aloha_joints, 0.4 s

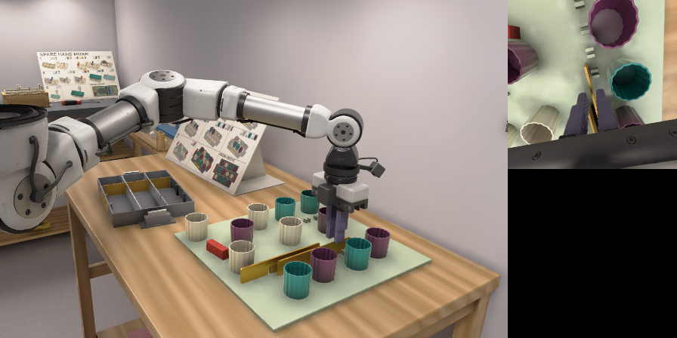R joints -35 104 98 87 76 82 -51, 805 -76 57, 0 0 -100, 2 -100 0, 13. Torso joints 579. Base. Camera 218 -647 467, 53 79 -32, 84 -55 3
[-0.619, 1.810, 1.719, 1.518, 1.323, 1.434, -0.884, 0.12, 0.579, 0.000, 0.000, 0.000]

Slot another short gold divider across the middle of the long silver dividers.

[-0.616, 1.780, 1.749, 1.526, 1.352, 1.402, -0.892, 0.00, 0.579, 0.000, 0.000, 0.000]
